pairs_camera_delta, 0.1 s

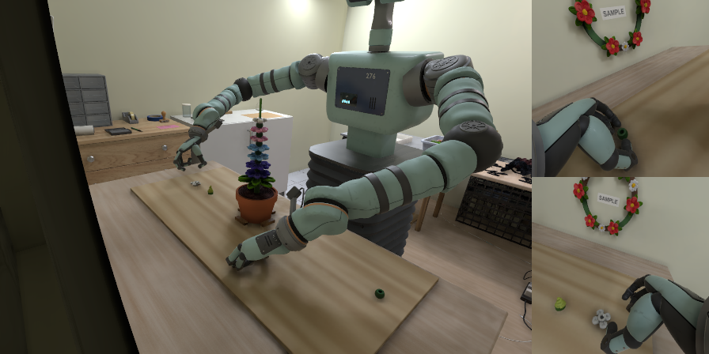R -233 -21 910, 25 97 -4, -81 18 -55, 27, tips 13 12 91, 13 66 91, 5 37 62. L -39 172 578, -29 62 73, 87 -14 47, 14, tips 14 -20 90, 14 -57 91, 5 -36 62. Camera 1207, 5 -93 -37

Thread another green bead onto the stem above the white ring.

R: position x=+0 y=+0 z=+0 grip=+1 thumb thumb_x=+0 thumb_y=-1 thumb_z=+0 index index_x=+0 index_y=+0 index_z=+0 middle middle_x=+0 middle_y=+0 middle_z=+0 | L: position x=+0 y=+0 z=+0 rotation rx=+0.1 ry=+0.0 rz=+0.0 grip=-4 thumb thumb_x=+0 thumb_y=-5 thumb_z=+0 index index_x=+0 index_y=+4 index_z=+0 middle middle_x=+0 middle_y=+0 middle_z=+0
